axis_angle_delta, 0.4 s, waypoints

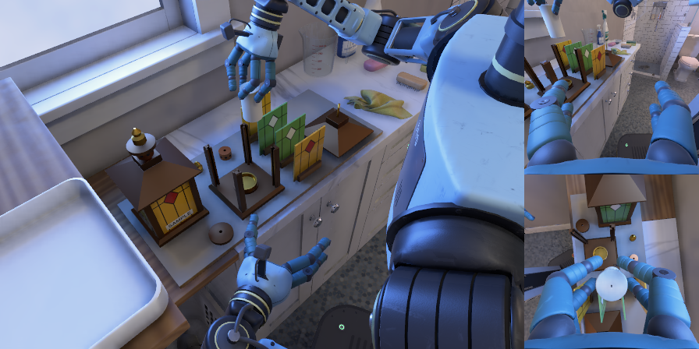R 463 -192 260, 23 38 -89, 86 -52 0, 18, tips 19 -19 129, 19 14 128, -19 28 131, -19 -28 131. L 274 54 151, -1 -97 -24, -100 1 0, 112, tips 19 66 131, 19 -66 131, -19 -66 131, -19 66 131. Base. Camera 152 367 700, 30 -59 -74, -92 -40 -6

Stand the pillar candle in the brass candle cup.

right position: -0.4 7.9 -0.7; rotation: 0.11 -0.06 0.99 5.3; gripper: 1.7; thumb: 0.0 0.0 0.0; index: 0.0 0.0 0.0; middle: 0.0 -1.4 -0.4; ring: 0.0 1.5 -0.4
left position: 0.0 0.1 0.0
base: 0.0 0.0 0.0
